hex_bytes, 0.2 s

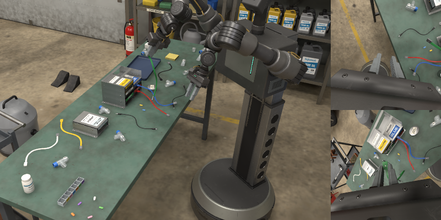R -60 799 1639, -46 87 17, 83 35 44, 13. L 146 937 1466, -36 90 -23, -54 0 84, 27. Base. Camera 1142, 2 57 82, 100 -3 0

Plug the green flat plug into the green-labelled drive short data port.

783880A2F7CC80D63DFFF800800800800800800C17800800800
